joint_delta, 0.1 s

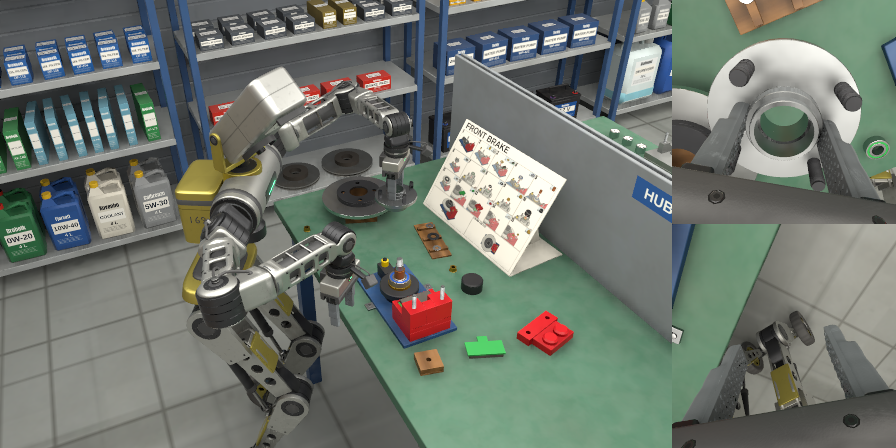R joints 132 73 -123 128 -77 89 71, 330 -290 132, 0 0 -100, -33 -94 0, 64. L joints 107 45 -94 105 104 -95 46, 425 181 167, 0 0 -100, -24 -97 0, 56. Torso joints 377. Base. Camera 508 -1359 1149, -14 80 -58, 99 13 -5

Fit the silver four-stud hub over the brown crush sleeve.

R501502500501499500500500 L509410507459518504545490
